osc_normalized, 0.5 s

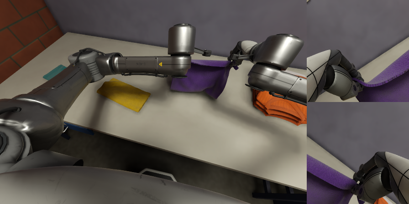R 651 -231 1065, 28 0 -96, 96 -1 28, 0, tips 18 46 133, 26 62 136, 6 60 135, -11 54 131. L 651 -10 1066, 28 0 -96, -96 1 -28, 0, tips 19 -50 132, 23 -63 137, 5 -58 134, -11 -54 131. Base. Head 12 55. Camera 127 13 1434, 56 12 -82, 21 -98 0

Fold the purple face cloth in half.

[-0.203, 0.003, -0.197, 0.006, 0.083, 0.011, 1.00, 0.000, 0.000, 0.000, 0.000, 0.000, 0.000, 0.000, 0.000, 0.000, 0.000, 0.000, 0.000, -0.201, 0.003, -0.193, 0.004, 0.072, 0.010, 1.00, 0.000, 0.000, 0.000, 0.000, 0.000, 0.000, 0.000, 0.000, 0.000, 0.000, 0.000, 0.000, 0.000, 0.000, 0.000, 0.000, 0.000]
